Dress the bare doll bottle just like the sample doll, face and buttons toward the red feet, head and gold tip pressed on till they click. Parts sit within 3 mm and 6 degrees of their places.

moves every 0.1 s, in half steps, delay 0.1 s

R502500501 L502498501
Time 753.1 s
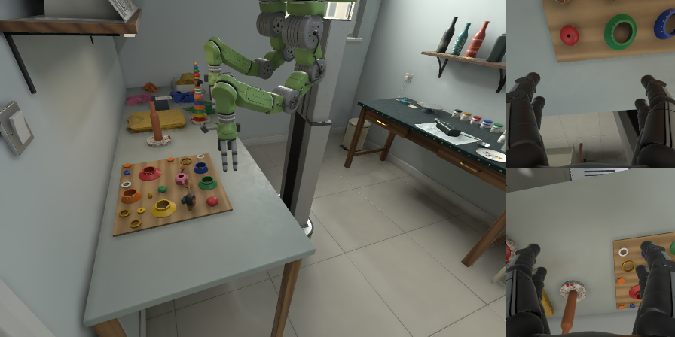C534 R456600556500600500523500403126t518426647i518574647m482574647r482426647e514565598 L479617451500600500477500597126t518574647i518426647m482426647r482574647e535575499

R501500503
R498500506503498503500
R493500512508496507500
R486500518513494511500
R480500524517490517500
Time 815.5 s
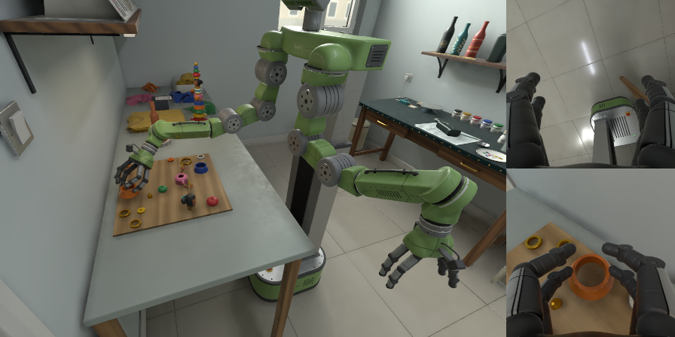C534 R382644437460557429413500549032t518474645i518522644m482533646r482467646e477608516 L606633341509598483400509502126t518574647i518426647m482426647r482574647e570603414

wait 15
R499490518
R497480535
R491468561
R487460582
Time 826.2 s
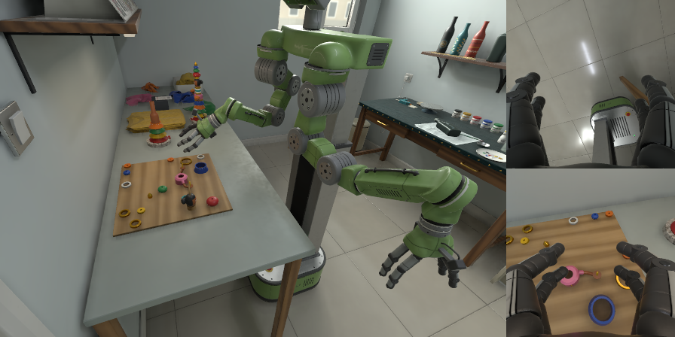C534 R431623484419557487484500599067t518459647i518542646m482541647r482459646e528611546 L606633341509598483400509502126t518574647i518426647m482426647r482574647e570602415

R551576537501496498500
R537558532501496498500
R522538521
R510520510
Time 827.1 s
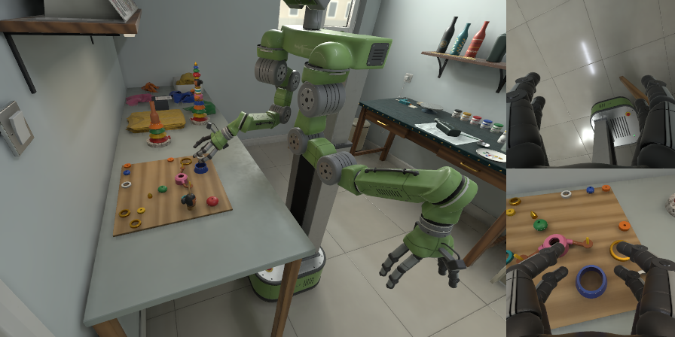C534 R442639492420558486482499598067t518459647i518542646m482541647r482459646e539613561 L606633341509598483400509502126t518574647i518426647m482426647r482574647e570602414

R499524502498498499500
R499536502
R499542502
R499538502499500502500
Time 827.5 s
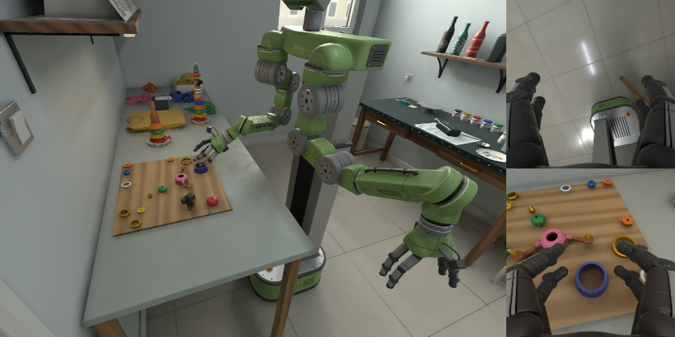C534 R442643491420558485481500598067t518459647i518542646m482541647r482459646e540616561 L606633341509598483400509502126t518574647i518426647m482426647r482574647e570602415

R499528502t500503500i500497500m500497500r500503500
R499522502t500508500i500491500m500492500r500509500
R500518500t500512500i500488500m500488500r500512500
Rt500511500i500488500m500488500r500512500
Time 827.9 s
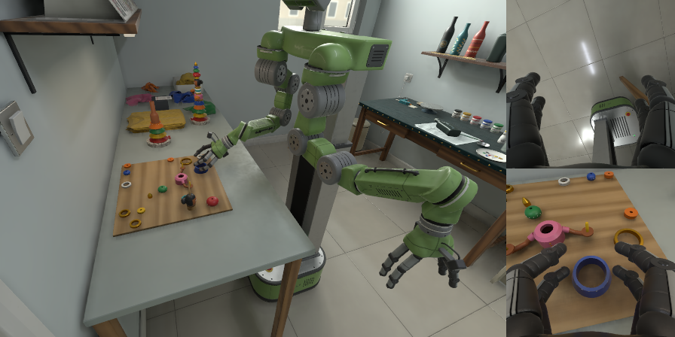C534 R442650491419557484481500598062t518462647i518539646m482539647r482461646e540617562 L606633341509598483400509502126t518574647i518426647m482426647r482574647e570602415

Rt500502500i500497500m500496500r500503500
Rt500502499i500495499m500492498r500507499
Rt500503498i500493498m500488497r500511497
hold
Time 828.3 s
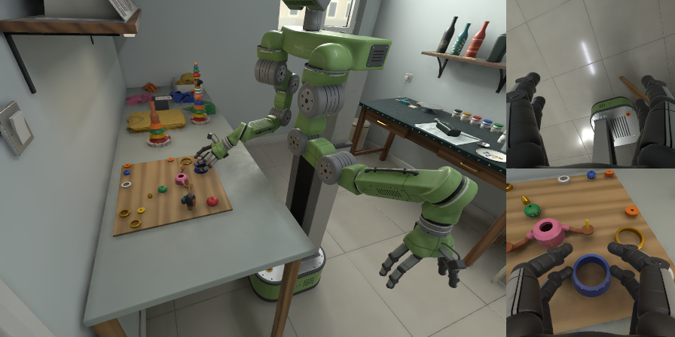C534 R442651491419557484481500598043t518470646i518529646m482534647r482467647e540617562 L606633341508598483400509502126t518574647i518426647m482426647r482574647e570602415

Rm500489498r500511498
R499490502
R499478502
R499468502
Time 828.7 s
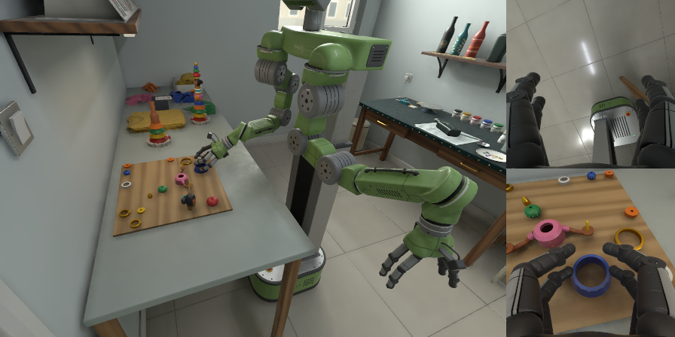C534 R442650491419557484481500598034t518474645i518523644m482533646r482467646e540617562 L606633341509598483400509502126t518574647i518426647m482426647r482574647e570602415

R499466502
R499476502
hold
hold
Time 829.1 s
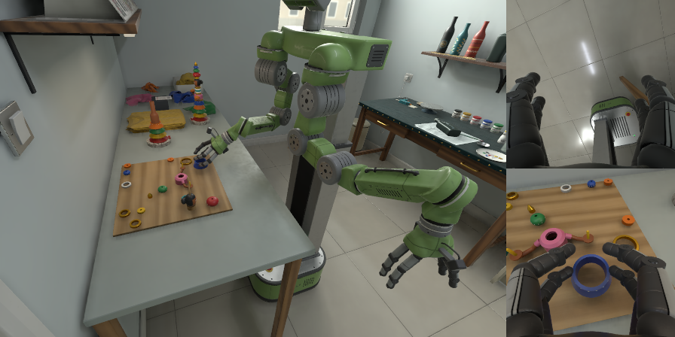C534 R442644491420557484481500598034t518474645i518523644m482533646r482467646e540616561 L606633341509598483400509502126t518574647i518426647m482426647r482574647e570602415

hold
hold
hold
R498500504
hold
hold
hold
R499500502
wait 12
R489488499500502500500
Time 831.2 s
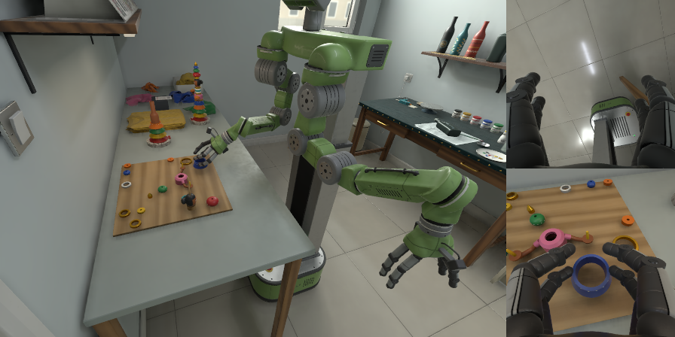C534 R441644492419557484481500598034t518474645i518523644m482533646r482467646e540616561 L606633341509598483400509502126t518574647i518426647m482426647r482574647e570602415

R480472496500504500500
R463450493500506500500
R448432490501508498500
R438420493500510500500
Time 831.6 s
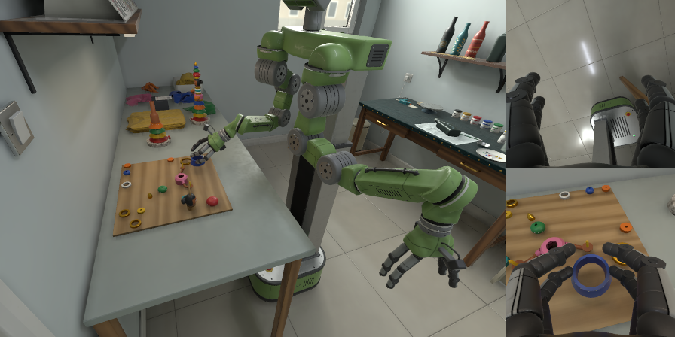C534 R437639491419557486484500599034t518474645i518523644m482533646r482467646e537617557 L606633341508598483400509502126t518574647i518426647m482426647r482574647e570602415

R434416500500510500500
R431416510500510500500
R429418518500508500500
R428422527500508500500
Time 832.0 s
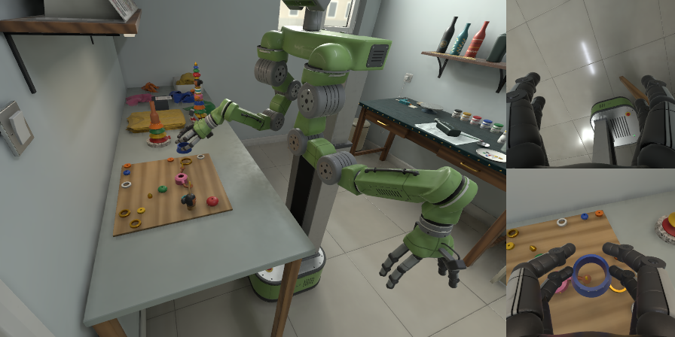C534 R425624490419557492490500599034t518474645i518523644m482533646r482467646e527616543 L606633340509598483400509502126t518574647i518426647m482426647r482574647e570602415

R430424537500506500500
R429428546499506502500
R430432553
R432438561499504502500
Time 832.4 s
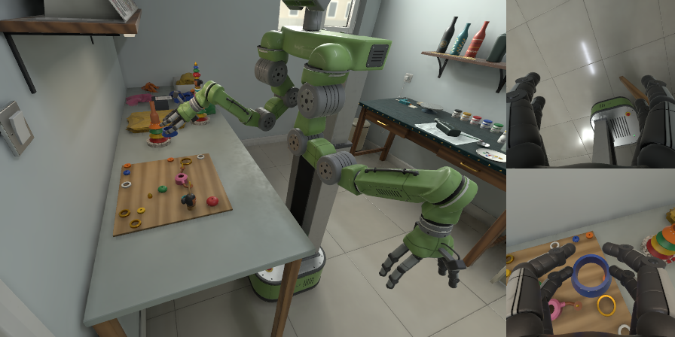C534 R410607496418558496495500600034t518474645i518523644m482533646r482467646e514611534 L606633340509598483400509502126t518574647i518426647m482426647r482574647e570602415

R433442568
R436448575
R438454580
R441462584501498503500
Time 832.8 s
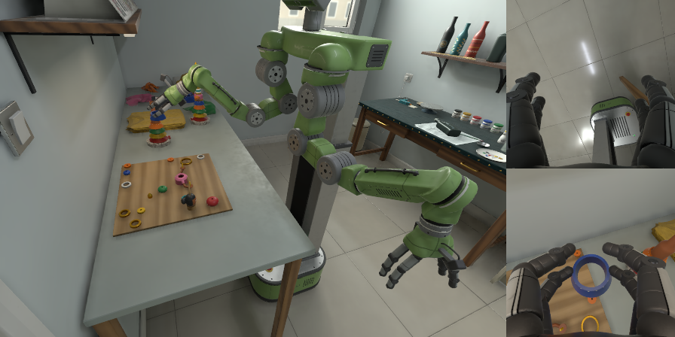C534 R395595509418557497497500600034t518474645i518523644m482533646r482467646e502605531 L606633340508598483400509502126t518574647i518426647m482426647r482574647e570602415

R442470589501496503500
R448480595500494500500
R451488601500494500500
R457498604500492500500
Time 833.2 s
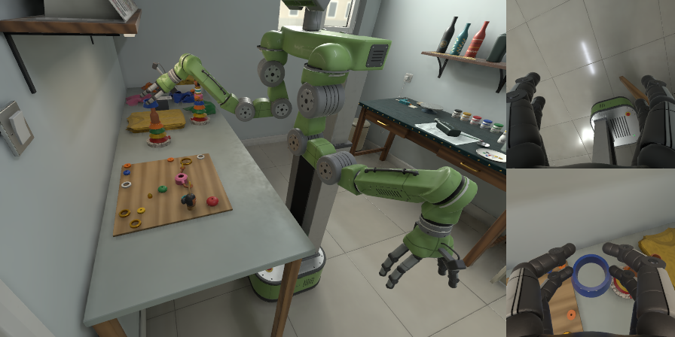C534 R381587529418557495494500600034t518474645i518523644m482533646r482467646e492599536 L606633341508598483400509502126t518574647i518426647m482426647r482574647e570602415

R461508604500490500500
R469516599500490500500
R475518591499490502500
R484516571499492502500
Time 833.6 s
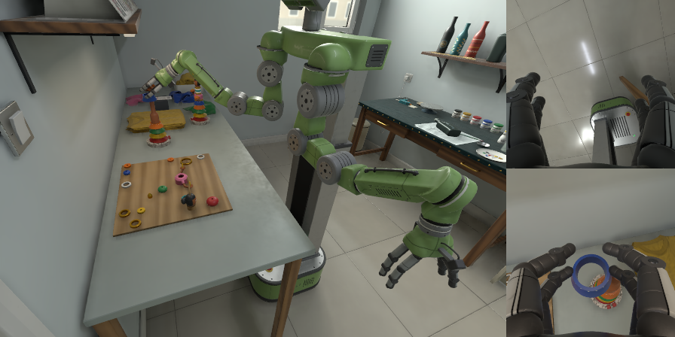C534 R372588550419558489487500599034t518474645i518523644m482533646r482467646e484596545 L606633341509598483400509502126t518574647i518426647m482426647r482574647e570602415

R492512548500494500500
R498506524
hold
hold
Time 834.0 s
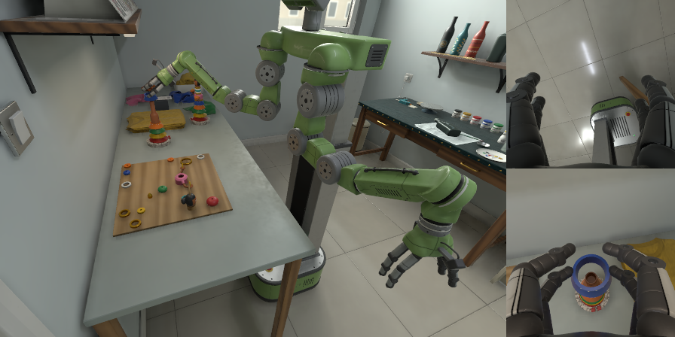C534 R369591561420558485482500598034t518474645i518523644m482533646r482467646e482595550 L606633341509598483400509502126t518574647i518426647m482426647r482574647e570602415

hold
hold
hold
hold
R504498500
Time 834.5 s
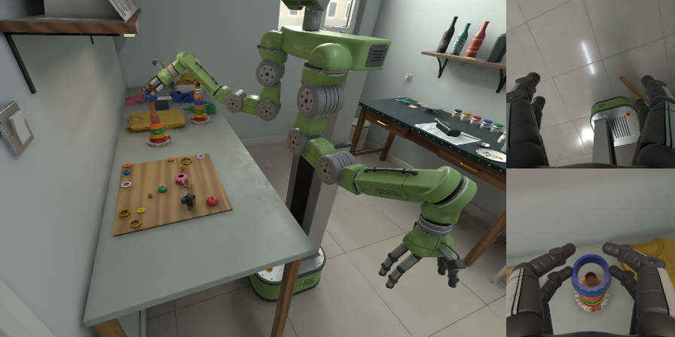C534 R369591561420558485482500598034t518474645i518523644m482533646r482467646e482595550 L606633341509598483400509502126t518574647i518426647m482426647r482574647e570602415

hold
hold
hold
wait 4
R502512501
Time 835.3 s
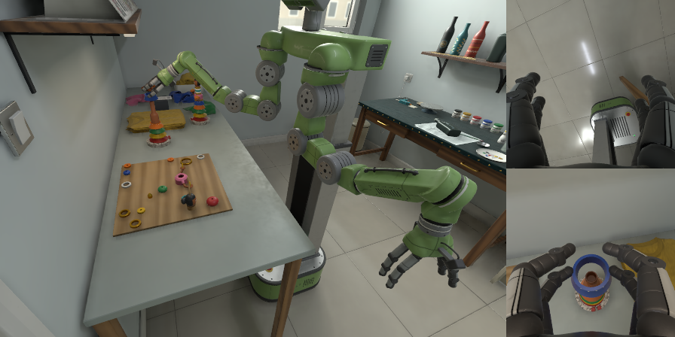C534 R370590561420558485482500598034t518474645i518523644m482533646r482467646e482596550 L606633341509598483400509502126t518574647i518426647m482426647r482574647e570602415

R502530501
R501548503
R501558503
R502556501
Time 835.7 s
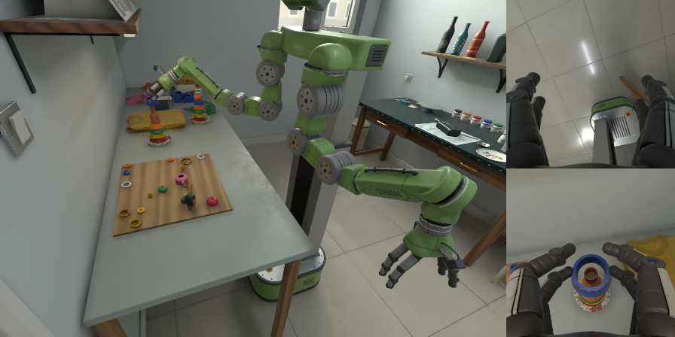C534 R370596561420558485482500598034t518474645i518523644m482533646r482467646e484598550 L606633341509598483400509502126t518574647i518426647m482426647r482574647e570602415

R502550501
R502538501
R502528501
R504526502
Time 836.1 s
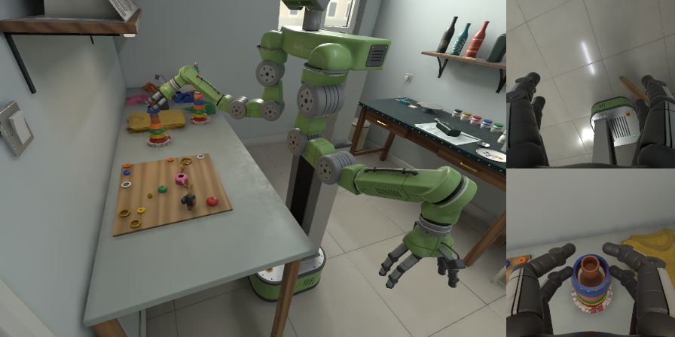C534 R370608561420558486482500598034t518474645i518523644m482533646r482467646e486603549 L606633341509598483400509502126t518574647i518426647m482426647r482574647e570602415

R502526501
R502526501
R502528501
R502538501
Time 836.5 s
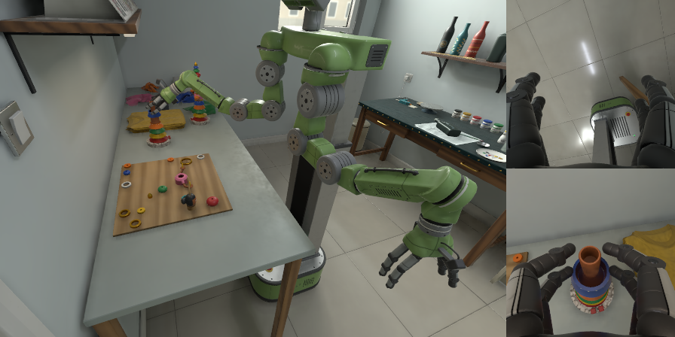C534 R370613561420558485482500598034t518474645i518523644m482533646r482467646e488606548 L606633341509598483400509502126t518574647i518426647m482426647r482574647e570602415

R502540501i500501500r500510498
R502532501t500496501i500505501m500494499r500506499
R502520501t500489502i500514502m500503500r500497500
R502510501t500484501i500519502m500509500r500490500
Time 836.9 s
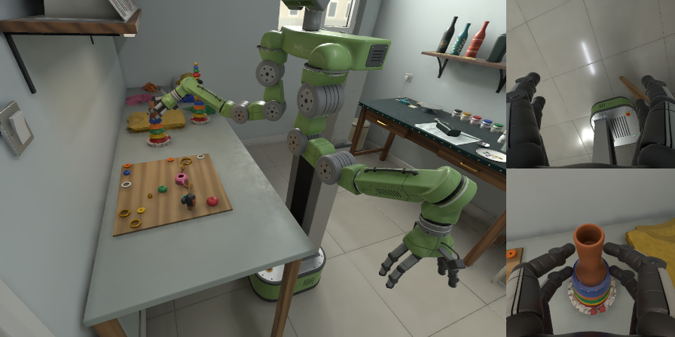C534 R370621561420558485482500598038t518472645i518525645m482534646r482467646e490609547 L606633341509598483400509502126t518574647i518426647m482426647r482574647e570602415

Rt500487501i500516501m500510500r500489500
Rm500509500
Rm500504500r500496500
R504498502r500499500
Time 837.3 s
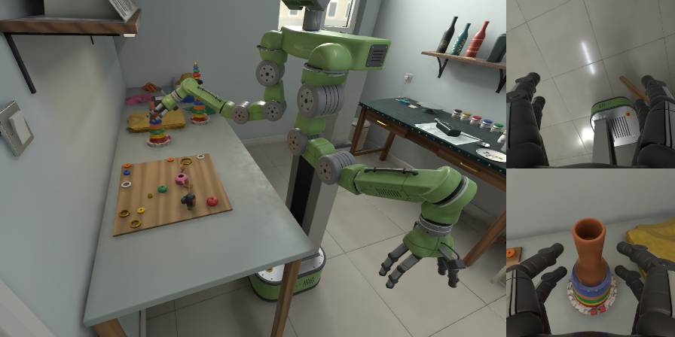C534 R370622561420558486482500598069t518457647i518542646m482543646r482456646e490609547 L606633341509598483400509502126t518574647i518426647m482426647r482574647e570602415

R513490505
R526478507
R540468506500498500500
R553460506499492502500t500502500i500498500m500497500r500503500
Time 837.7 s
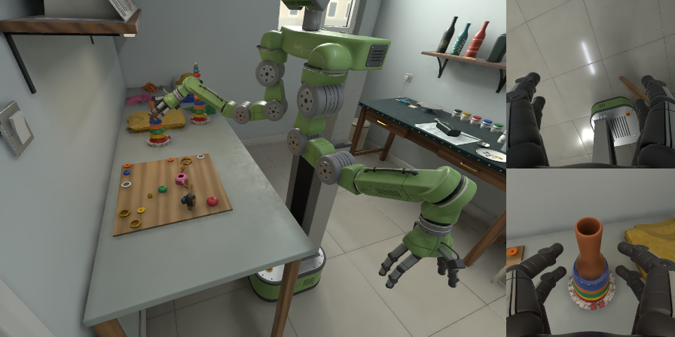C534 R373619561420558485482500598070t518457647i518543646m482544646r482456646e492609547 L606633341509598483400509502126t518574647i518426647m482426647r482574647e570602415

R563460502499484502500t500503500i500495500m500495500r500505500
R566464500496476503500t500502500i500498500m500498500r500502500
R569468495496468503500t500503500i500495500m500496500r500504500
R570472488496464503500t500500499i500501500m500501500r500499500e519500508
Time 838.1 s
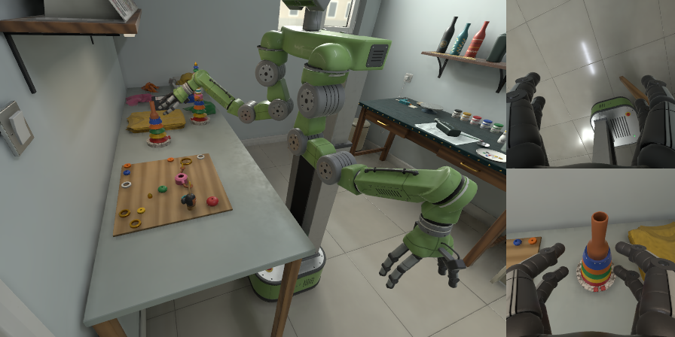C534 R387611561421556475470501595065t518459647i518540646m482541646r482459646e499608547 L606633341509598483400509502126t518574647i518426647m482426647r482574647e570602415

R565480476496462503500
R556488464496462503500t500499500m500501500r500499500
R546500450496462503500
R539512437496462503500
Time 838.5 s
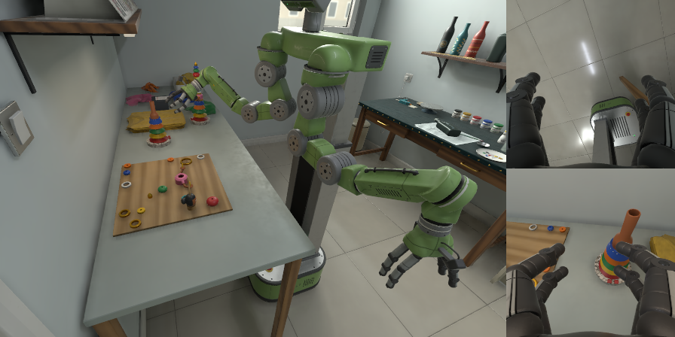C534 R400607554429553454446501584066t518459646i518541646m482541646r482459646e503608548 L606633341509598483400509502126t518574647i518426647m482426647r482574647e570602414

R531526426495460502500
R527534421495460502500
R527544421496462503500
R529552422496462503500
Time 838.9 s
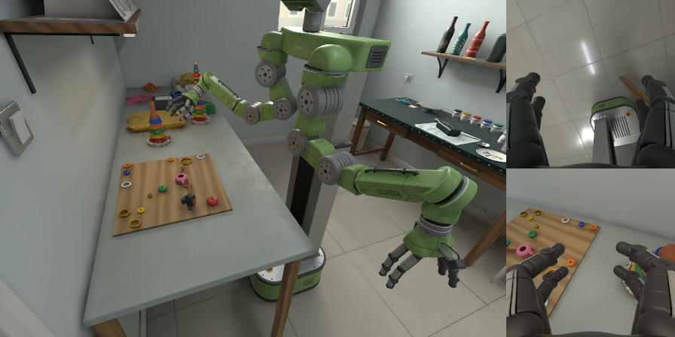C534 R407613538443550435426502567066t518459647i518541646m482541646r482459646e505609546 L606633341509598483400509502126t518574647i518426647m482426647r482574647e570602414

R531560426496462503500
R534566430496462503500
R535570432496462503500
R536570435496462503500
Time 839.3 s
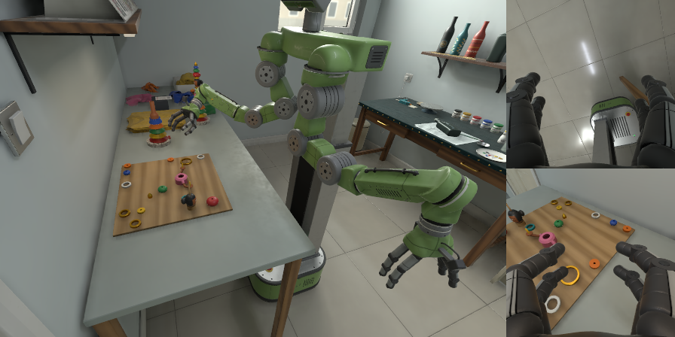C534 R414626522461548421410501545066t518459647i518541646m482541646r482459646e507612543 L606633341509598483400509502126t518574647i518426647m482426647r482574647e570602414

R534568439496464503500
R530562446496468503500
R523548458497476501500
R515530472499484502500
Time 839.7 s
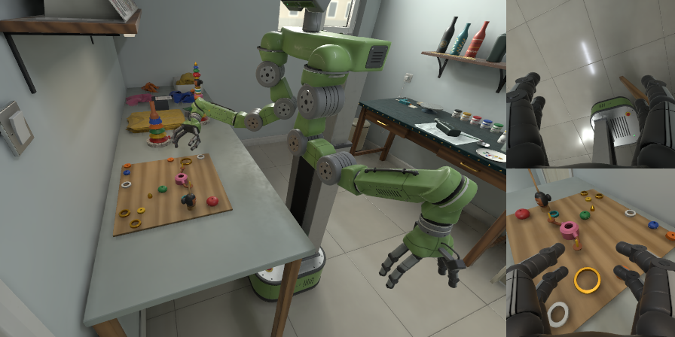C534 R421640509481546413402500521066t518459647i518541646m482541646r482459646e507616542 L606633341509598483400509502126t518574647i518426647m482426647r482574647e570602414

R507514488
R504504497500498500500
hold
hold
hold
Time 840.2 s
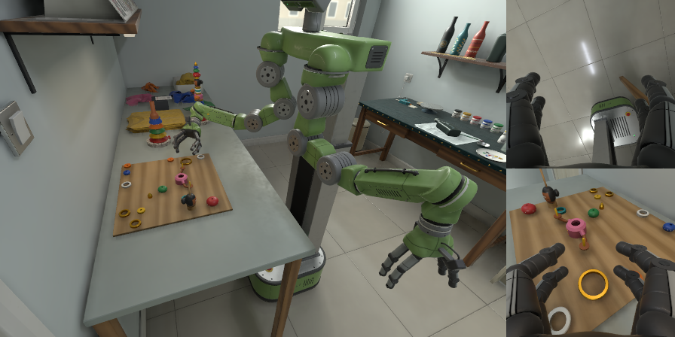C534 R423643506485545412401500516066t518459647i518541646m482541646r482459646e506617541 L606633341509598483400509502126t518574647i518426647m482426647r482574647e570602414

hold
R499500502
R498500504
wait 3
R499510502e500492500
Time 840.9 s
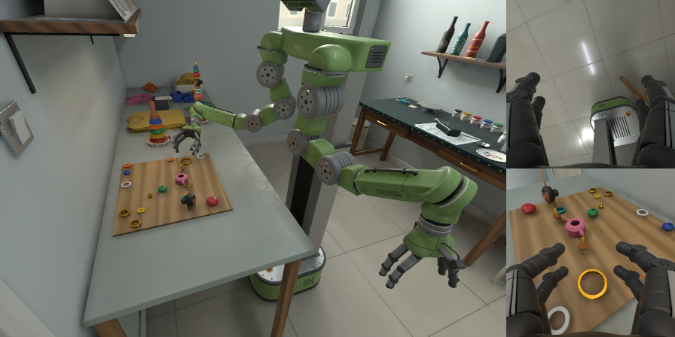C534 R422643506485545412401500516066t518459647i518541646m482541646r482459646e506617541 L606633341509598483400509502126t518574647i518426647m482426647r482574647e570602414

R499524502e497498501 Le499494502
R499536502498500499500
R501544503
R500536504
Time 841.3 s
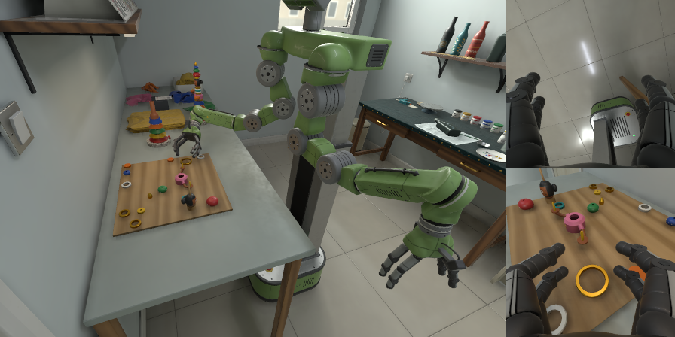C534 R422647506486545412401500516066t518459647i518541646m482541646r482459646e505617542 L606633341508598483400509501126t518574647i518426647m482426647r482574647e570601415

R501528503t500503500i500497500m500497500r500503500
R502522501t500508500i500492500m500492500r500508500
R502516501t500502500i500498500m500498500r500502500
Rt500504500i500494500m500494500r500506500
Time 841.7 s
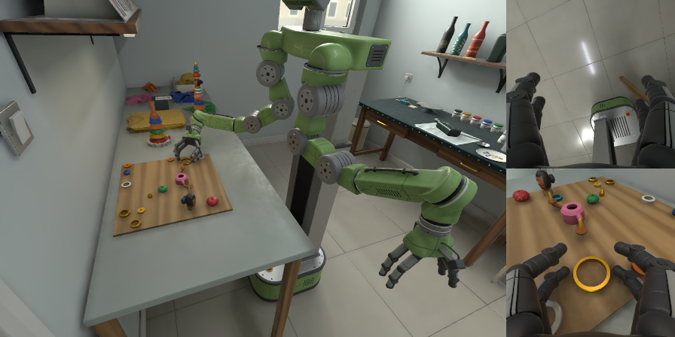C534 R422654507486545412401500516057t518464647i518537646m482537647r482463646e505619542 L606633341509598483400509502126t518574647i518426647m482426647r482574647e570601415

R499502502t500503500
Rt500505500i500495500m500495500r500505500
Rt500505500i500495500m500501500r500499500
R502500501t500502499m500495499r500506499
